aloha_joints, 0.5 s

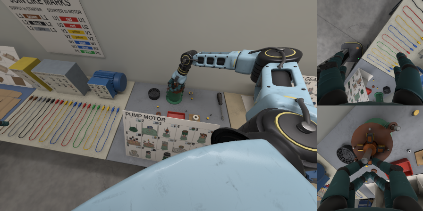R joints 85 64 -106 88 -80 60 -6, 503 -327 146, 8 23 -97, -89 -41 -17, 4, tips 19 -10 130, 19 10 131, -19 4 131, -19 -6 130. L joints 136 83 -123 113 -80 100 29, 398 382 354, 0 0 -100, 100 0 0, 112, tips 19 66 131, 19 -66 131, -19 -66 131, -19 66 131. Torso joints 849. Base. Head -26 57. Camera 115 -31 685, 49 -23 -84, -43 -90 0
[2.378, 1.442, -2.148, 1.968, -1.395, 1.742, 0.513, 1.00, 0.019, 0.066, 0.131, 0.019, -0.066, 0.131, -0.019, -0.066, 0.131, -0.019, 0.066, 0.131, 1.487, 1.117, -1.851, 1.535, -1.390, 1.051, -0.109, 0.03, 0.019, -0.010, 0.130, 0.019, 0.010, 0.131, -0.019, 0.004, 0.131, -0.019, -0.006, 0.130, 0.849, 0.000, 0.000, 0.000, -0.450, 1.000]

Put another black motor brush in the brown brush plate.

[2.378, 1.441, -2.148, 1.968, -1.396, 1.742, 0.513, 1.00, 0.019, 0.066, 0.131, 0.019, -0.066, 0.131, -0.019, -0.066, 0.131, -0.019, 0.066, 0.131, 1.472, 1.119, -1.850, 1.531, -1.387, 1.027, -0.120, 0.00, 0.019, 0.005, 0.123, 0.019, -0.015, 0.117, -0.019, -0.018, 0.117, -0.019, 0.015, 0.118, 0.849, 0.000, 0.000, 0.000, -0.447, 1.000]
